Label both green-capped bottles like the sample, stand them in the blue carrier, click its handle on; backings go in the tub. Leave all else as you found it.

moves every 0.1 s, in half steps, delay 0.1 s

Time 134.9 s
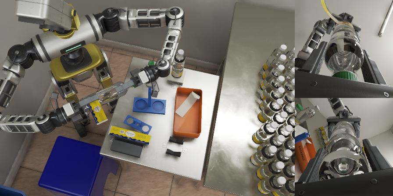C565 R454754369588499547510403479066e338776356 L470754377412502452519409462058e535758474

hold
hold
R498500502478500489500
R498500502459500480486
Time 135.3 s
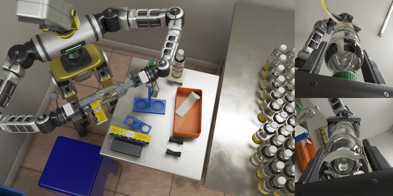C565 R454754369588499547507401485066e338776356 L470754377412502452519409462058e535758474

R500498500469500482500
R500498500489500494500
hold
R500500500 L498498502
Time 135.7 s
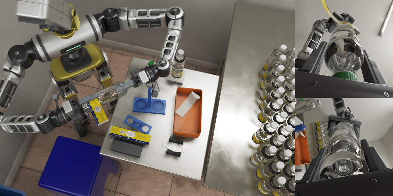C565 R454754369588499548500400499059e339778356 L470754377412502452519409463058e535758474

hold
hold
hold
hold
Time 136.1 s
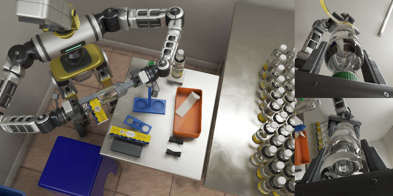C565 R454754369588499548500400499059e339778356 L470754377412501452519409462058e535758474

hold
hold
hold
hold
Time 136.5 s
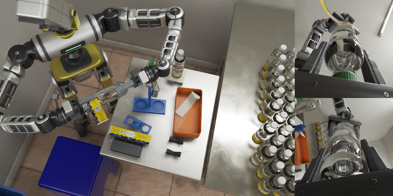C565 R454754369588499548499400499059e339778356 L470754377412501452519409462058e535758474

hold
hold
hold
hold
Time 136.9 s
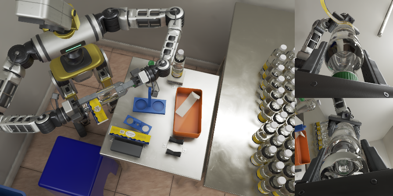C565 R454754369588499548499400499059e339778356 L470754377412502452519409462058e535758474

hold
hold
hold
hold
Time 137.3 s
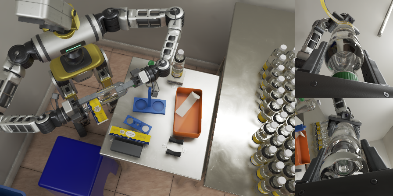C565 R454754369588499548499400499059e339778356 L470754377412502452519409462058e535758474

hold
hold
hold
hold
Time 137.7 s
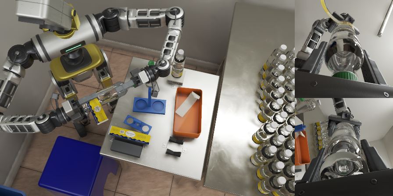C565 R454754369588499548499400499059e339778356 L470754377412502452519409462058e535758474

hold
hold
hold
hold
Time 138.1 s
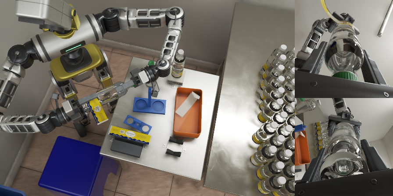C565 R454754369588499548499400499059e339778356 L470754377412502452519409462058e535758474

hold
hold
hold
hold
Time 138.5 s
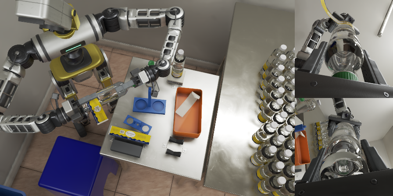C565 R454754369588499548499400499059e339778356 L470754377412501452519409462058e535758474

hold
hold
hold
hold
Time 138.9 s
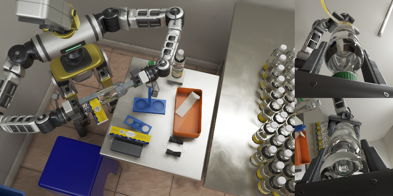C565 R454754369588499548499400499059e339778356 L470754377412501452519409462058e535758474

hold
hold
hold
hold
